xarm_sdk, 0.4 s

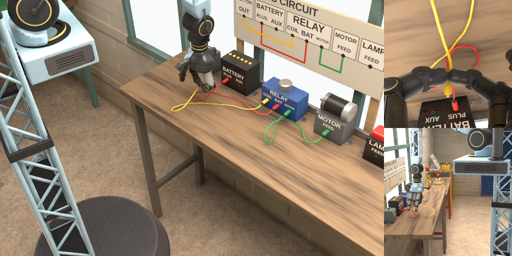R 547 -47 81, 2 6 -100, -4 100 6, 0, tips 0 -12 157, 30 95 176, 0 9 160, -30 94 176. Base. Camera -112 -1284 1114, 33 68 -66, 87 -49 -7
arm.set_servo_cartesian([547.2, -47.3, 80.9, 176.8, 1.1, -177.9])
arm.set_gripper_position(0)
arm.move_thumb(0.0, -11.7, 157.4)
arm.move_index(30.3, 94.7, 176.0)
arm.move_middle(0.0, 9.3, 160.1)
arm.move_ring(-30.3, 94.4, 176.2)
base.move(0.0, 0.0, 0.0)

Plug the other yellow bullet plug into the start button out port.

arm.set_servo_cartesian([561.2, 65.2, 78.6, 175.5, 1.3, -166.7])
arm.set_gripper_position(1)
arm.move_thumb(0.0, 2.3, 148.2)
arm.move_index(30.3, 95.0, 176.0)
arm.move_middle(0.0, -13.5, 144.9)
arm.move_ring(-30.3, 94.9, 176.0)
